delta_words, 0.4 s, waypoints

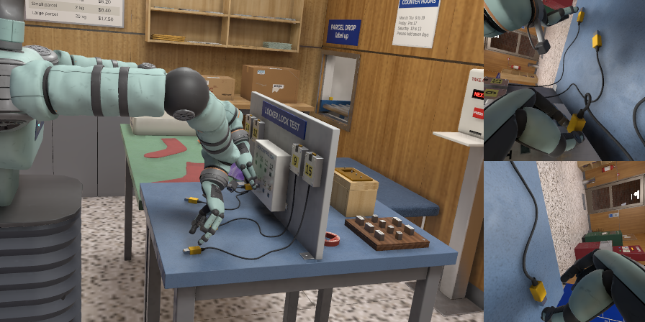R -62 435 945, -48 85 -22, 41 0 -91, 27, tips 13 12 104, 13 66 106, 5 36 62. L 61 396 1214, 43 90 8, -20 1 98, 4, tips 19 -28 104, 13 -51 106, 5 -38 53. Base. Camera 1338, 2 27 96, 100 -8 0

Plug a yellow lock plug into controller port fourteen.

R right 0 open 1t500499500i500500500m501500500 L right 7 away 3 tipaway 0 close 4t498491497i501510497m500500500
